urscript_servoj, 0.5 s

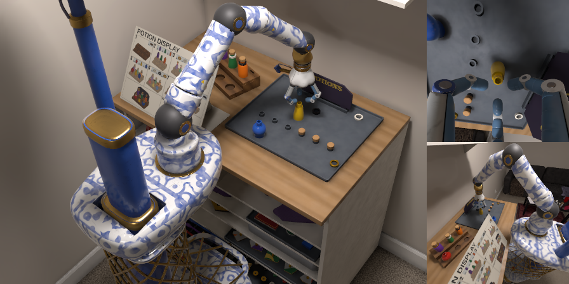R joints 5 42 -13 91 12 48 -6, 562 -127 98, 1 0 -100, 95 -30 1, 36, tips 0 -26 132, 23 13 133, -22 12 132. Torso joints 587. Base. Camera -722 -920 1409, 50 49 -71, 64 -76 -7
servoj([0.0867, 0.7304, -0.2343, 1.5820, 0.2149, 0.8410, -0.1025])
rq_move(191)
set_thumb([0.000, -0.026, 0.132])
set_index([0.023, 0.013, 0.133])
set_middle([-0.022, 0.012, 0.132])
set_torso([0.587])
set_base([0.000, 0.000, 0.0000])

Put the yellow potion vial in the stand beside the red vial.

servoj([0.0868, 0.7826, -0.2208, 1.5883, 0.2262, 0.7820, -0.1014])
rq_move(190)
set_base([0.000, 0.000, -0.0002])
